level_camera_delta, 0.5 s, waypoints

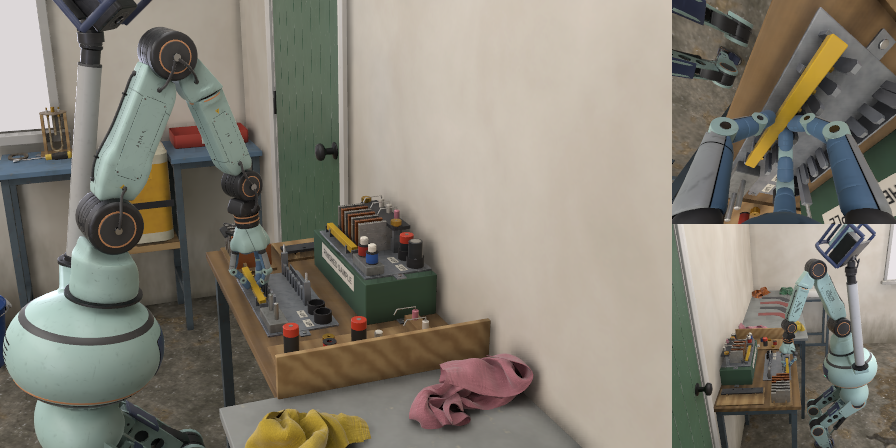R -206 749 1739, 8 100 3, 94 -8 32, 13, tips 0 -19 146, 8 8 144, -10 8 143. Base. Camera 782, 0 33 94, 100 1 0

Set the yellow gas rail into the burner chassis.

R500495498500500500487t500509497i497493497m502495498
